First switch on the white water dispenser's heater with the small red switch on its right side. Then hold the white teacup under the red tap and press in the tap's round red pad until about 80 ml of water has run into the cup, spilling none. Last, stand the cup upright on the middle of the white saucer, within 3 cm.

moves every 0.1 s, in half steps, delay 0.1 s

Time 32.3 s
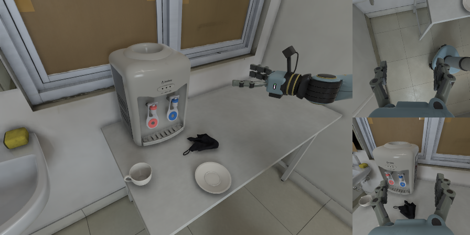C538 R557567399428517568568496573104e677549371 L470591226490590541595497531104e553552194

hold
R499502506501500498500
R498506519500502496500
R496510544502506490500
R494514574503508484500
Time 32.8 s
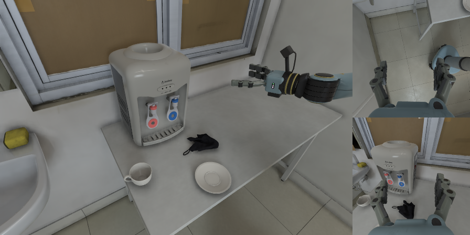C538 R557567402429518568569494572104e676548372 L470591226490590541595497531104e553552195

R491514601503512477500
R490508618502516475500
R487498625500518474500
R489490626500520476500
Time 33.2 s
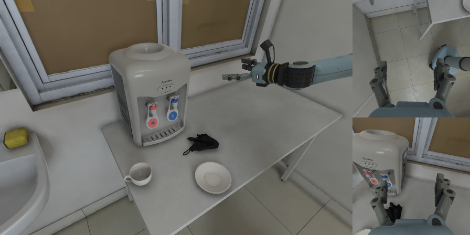C538 R555570423439527575573482566104e669539386 L469591226490590541595497531104e553552194

R487482625494520478500
R483478624488518482500
R471472616480514487500
R458470606470508494500
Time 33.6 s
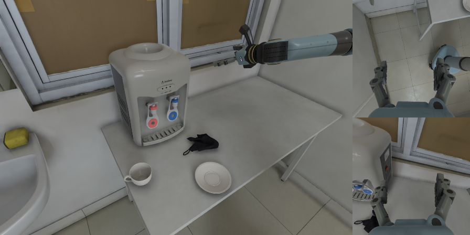C538 R551567449454539580578474558104e657530396 L469591226490590541595497531104e553552195

R443466582465500505500
R427468553463492515500
R432474525471488516500
R449478506483490514500
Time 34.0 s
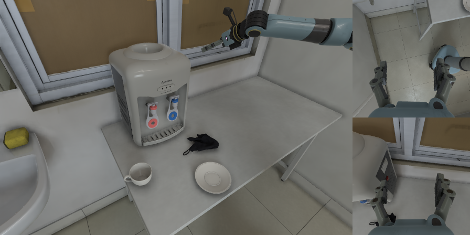C538 R537560465449556565577495564104e641530399 L469591226490591541595497531104e553552195

R472486499493494510500
R488494497498496506500
hold
hold
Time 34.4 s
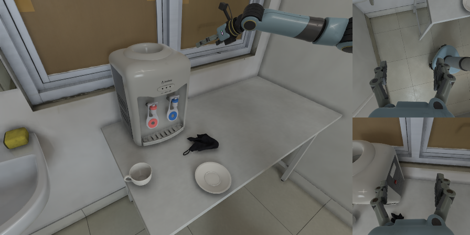C538 R533558465445556562575500566104e638531399 L469591226490590541595497531104e553552195

hold
R501506498e500508500 L500506500e500508500
R501518498e500520500 L500518500e500520500
R502534501e500534500 L502532501e500534500
R500544500e500542500 L502542501e500542500
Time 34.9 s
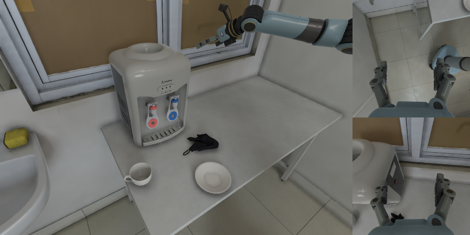C538 R533560465445556562575500566104e638533399 L469593226490590541595497531104e553554195

R500554500e499550497 L503554499e502546501
R501552498e499548497 L501554498e502546501
R500546500e500544500 L501546498e500544500
R500540500e500542500 L500540500e500544500
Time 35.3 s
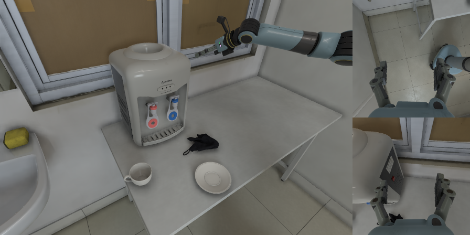C538 R533572465445556562575500567104e638544399 L470605226490590541595497530104e554565195

R502540501e500542500 L500542500e500544500
R503542499e502542501 L500544500e500544500
R501542498e500542500 L500544500e500544500
R500542500e500542500 L500542500e500544500
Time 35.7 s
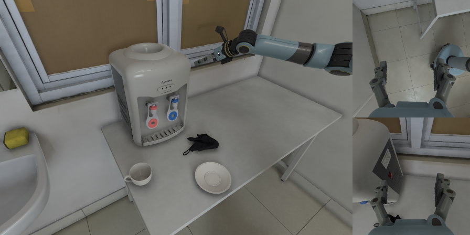C538 R533581465445556562575500566104e639553399 L470614226490590541595497531104e554574195

R500540500e499542502 L501540498e500544500
R500542500e501542503 L501540498e500544500
R501542498e501542503 L501540498e500544500
R501540498e501540503 L502540501e500544500
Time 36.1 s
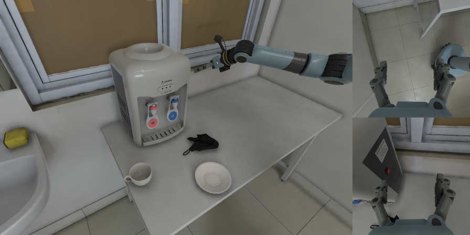C538 R533590465445556562575500567104e639562399 L470623226490590541595497531104e554584194

R502540501e501538503 L502540501e500544500
R502534501e500536504 L500536500e498542499
R502524501e502528505 L500524500e496538498
L500510500
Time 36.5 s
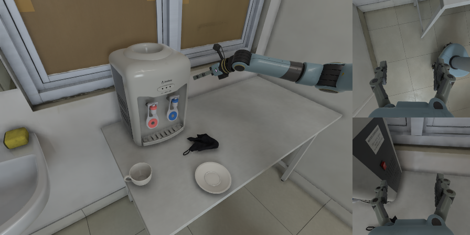C538 R533597465445556562575500566104e639569400 L469630226490590541595497531104e553592194

hold
hold
hold
hold
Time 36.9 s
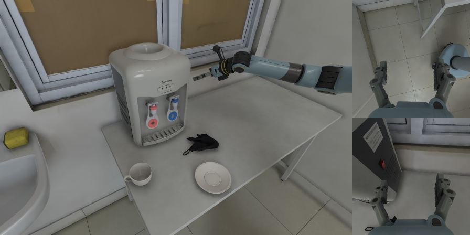C538 R534598465445556562575500567104e639569400 L470631226490590541595497531104e553593194

R492502508
R482504516
R468510530
R456512542
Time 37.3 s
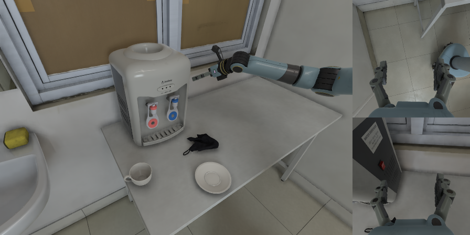C538 R531598468445556562575500567104e633573398 L470631226490590541595497531104e553593194

R447514547500502500500
R444512543
R451508522
R462502501
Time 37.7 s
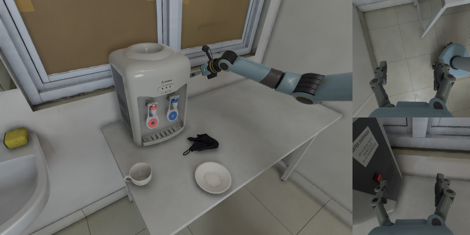C538 R521601476445556562575500566104e617576394 L469631226490591541595497531104e553593194

R476500490
R483500488
R488500493
hold
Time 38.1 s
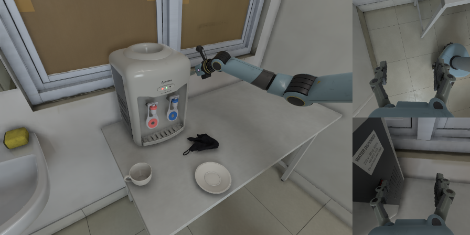C538 R516601476445556562575500566102e610576392 L470631226490590541595497531104e553593194

hold
hold
R508500506
R522500510
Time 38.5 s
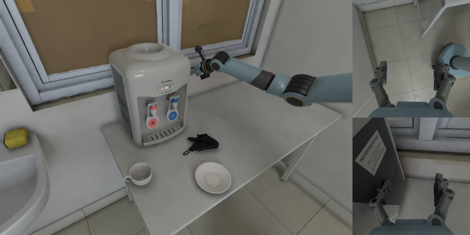C538 R515601475445556562575500566101e610576392 L470631226490590541595497531104e553593194

R541500496
R558498473
R563500445502504501500 L503498499
R561502424500508500500
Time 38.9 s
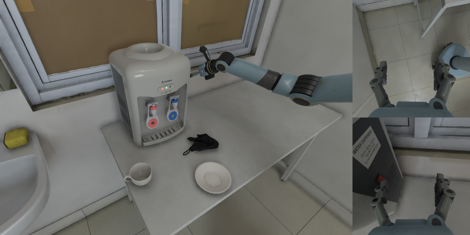C538 R524601473446556563576500565104e625577395 L469631226490590541595497530104e553593194

R561508411500514500500
R560512406500516500500
R559516404500518500500
R554516401498518499500
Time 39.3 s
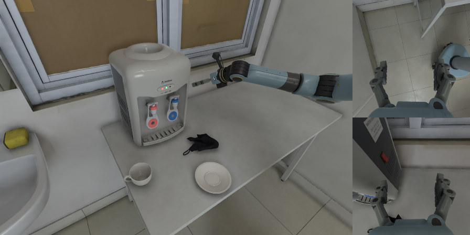C538 R536603454452555568582500558104e643575396 L470631226490590541595497531104e553593194

R538520397498514499500
R520526393498508499500
R493532395498500499500
R470536398498494499500
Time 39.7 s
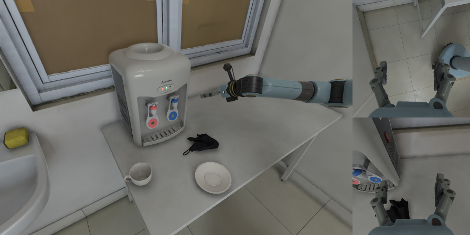C538 R543607435457555572586500551104e647581392 L470631226490590541595497531104e553593194

R447538405500488500500
R434538410500482500500
R428538414500480500500
R427538416500478500500 L500498500
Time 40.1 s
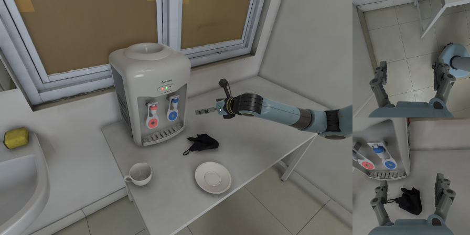C538 R532616413451556567581500559104e636604366 L470631226490591541595497531104e553593194

R427538416500478500500
R427538416499478502500
R427540416497478501500
R427540418497478501500
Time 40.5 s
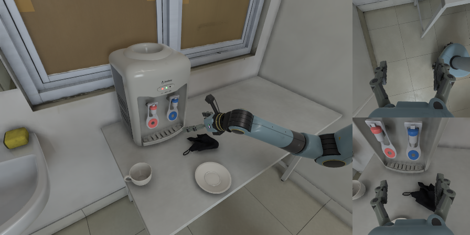C538 R518623398443556560572499569104e627610351 L469631226490591541595497531104e553593194

R427538418500478500500
R429538417500478500500
R429538417499478502500
R429540417497478501500
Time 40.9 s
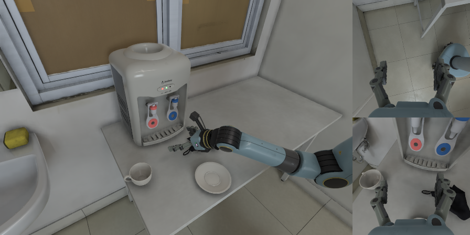C538 R501632379434556550559499580104e615612332 L469631226490591541595497531104e553593194

R428540419497478501500
R428538419499478502500
R436536426500480500500
R447530436500482500500
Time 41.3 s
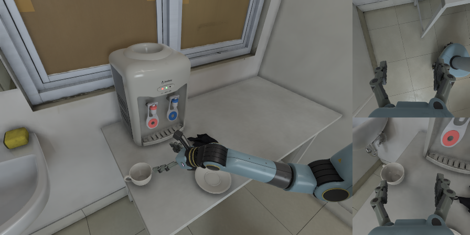C538 R487639364427556540548499588104e607610325 L469631226490591541595497531104e553593194

R463522455497486501500
R479514473497492501500
R491508490
hold
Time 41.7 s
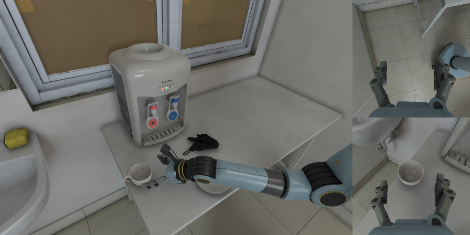C538 R478643354424556533540500592104e601608321 L469631226490590541595497531104e553593194

hold
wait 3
R501498503
hold
hold
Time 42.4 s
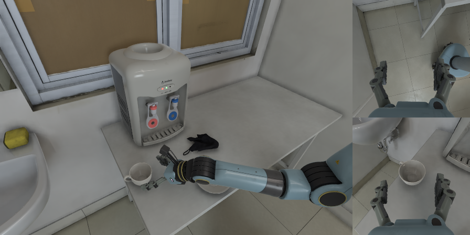C538 R478644354424556533540500592104e600608321 L469631226490590541595497531104e553593194

hold
R494506504
R484516511500498500500
R468530519
R455540524
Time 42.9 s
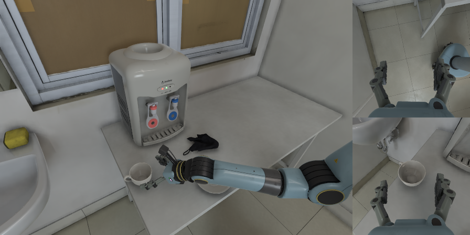C538 R476646355424556532539500592104e596606324 L470631226490590541595497531104e553593194

R450540524
R456534520
R467526516
R478518510
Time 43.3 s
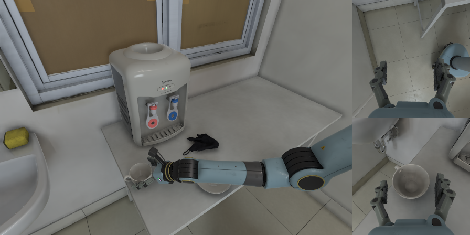C538 R466653360423556532539500592104e586600328 L469631226490590541595497531104e553593194

R489508504
hold
hold
R500500500500500500460
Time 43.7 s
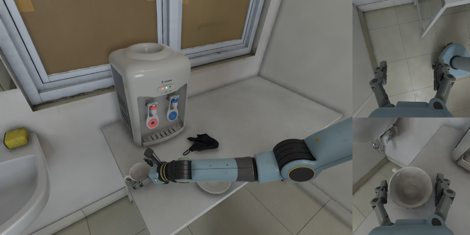C538 R463656361424556532539500592104e581595330 L469631226490590541595497531104e553593194

R500500500500500500460
R500498500500500500460
R501498498500500500460
R501500498500500500490
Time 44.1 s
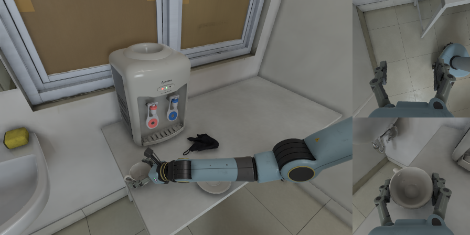C538 R463656361424556532539500592088e581595330 L469631226490590541595497531104e553593194

R501500498500500500490
R500500500500500500490
hold
hold
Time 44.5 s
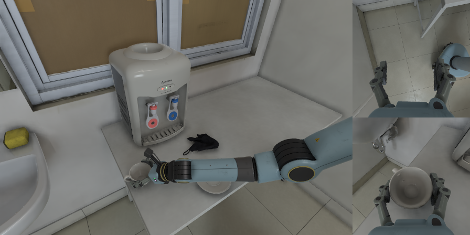C538 R463656361424556533539500592085e581595330 L469631226490590541595497531104e553593194

hold
hold
R503490503
R506480507
R509460515
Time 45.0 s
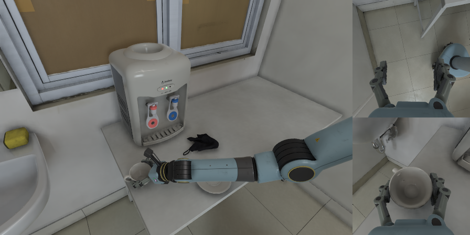C538 R464656361424556533539500592085e581595330 L469631226490590541595497531104e553593194

R518446523500502500500
R533444540500506500500
R548454560500512500500
R556470577500516500500
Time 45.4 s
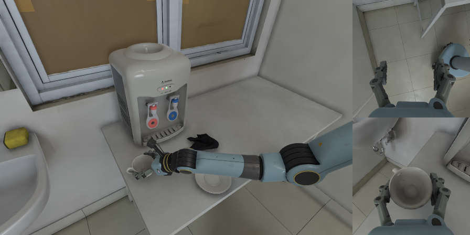C538 R469645367425556534541500591085e591602333 L469631226490590541595497531104e553593194

R562484584500518500500
R563492586500518500500
R558494586502518501500
R541494587502516501500
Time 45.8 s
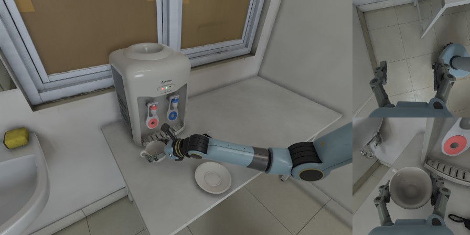C538 R480642382429557541551500586085e598605338 L469631226490590541595497531104e553593194

R522496586502514501500
R500496576
R487496564500504500500
R485496546
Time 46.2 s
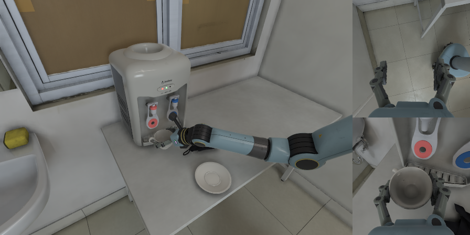C538 R485642399432556548558500581085e600604348 L469631226490590541595497531104e553593194

R486496527
R493498510
hold
hold
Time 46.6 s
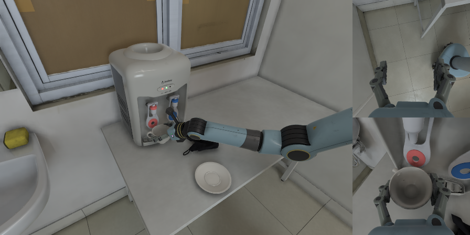C538 R482642406433556548559500581085e595600351 L469631226490590541595497531104e553593194

hold
hold
hold
R499498497
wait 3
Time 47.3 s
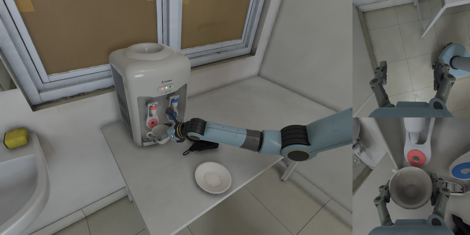C538 R482642406433556548559500581085e595600351 L469631226490590541595497531104e553593194

R498496510500502500500
R493494521
R487494529
R485496529
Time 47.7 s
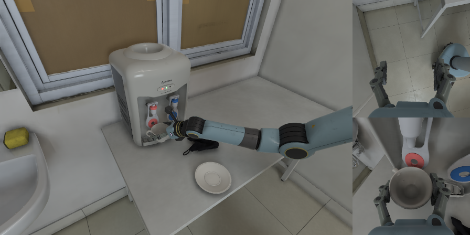C538 R480641408433556549559500580085e594599352 L469631226490590541595497531104e553593194

R487498525
R489496519
R492498514
R496498509
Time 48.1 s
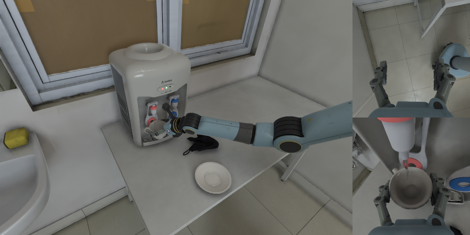C538 R478641413433556549559500581085e589595355 L470631226490590541595497531104e553593194

R498500504
hold
hold
R499498502500500500500
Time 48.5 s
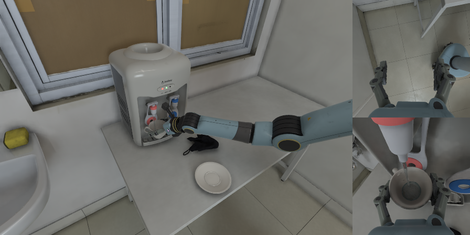C538 R477641414433556549559500581085e588594355 L470631226490590541595497531104e553593194

hold
hold
hold
hold
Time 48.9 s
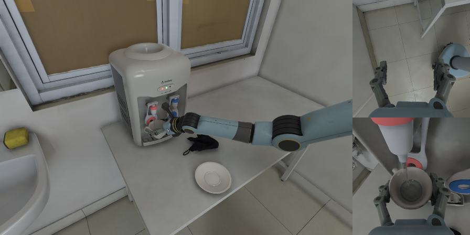C538 R477641414433556549559500581085e588594355 L469631226490590541595497531104e553593194

hold
hold
hold
hold
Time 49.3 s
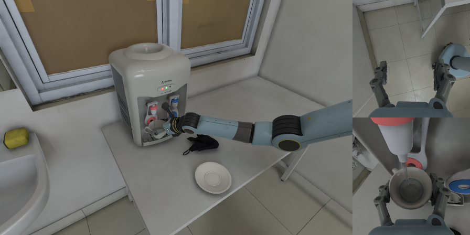C538 R477641414433556549559500581085e588594355 L469631226490590541595497531104e553593194

hold
hold
hold
hold
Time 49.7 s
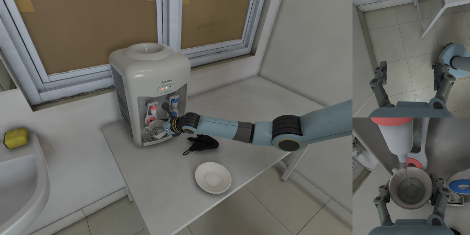C538 R477641414433556549559500581085e588594355 L469631226490590541595497531104e553593194

hold
hold
hold
hold
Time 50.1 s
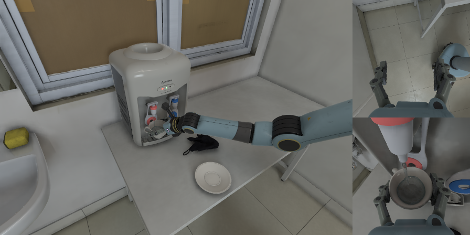C538 R477641414433556549559500581085e588594355 L469631226490590541595497531104e553593194

hold
hold
hold
hold
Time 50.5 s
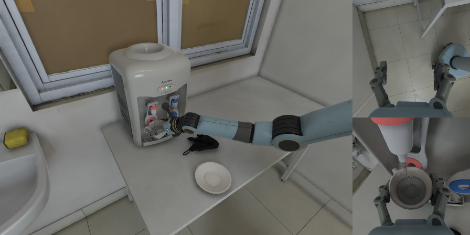C538 R477641414433556549559500581085e588594355 L469631226490590541595497531104e553593194

hold
hold
hold
hold
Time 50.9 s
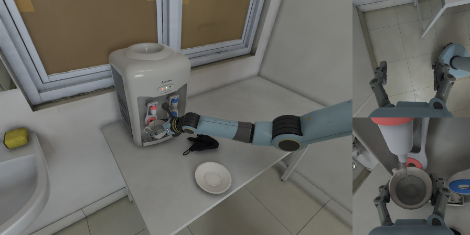C538 R477641414433556549559500581085e588594355 L469631226490590541595497531104e553593194

hold
hold
R501498498
R504498495
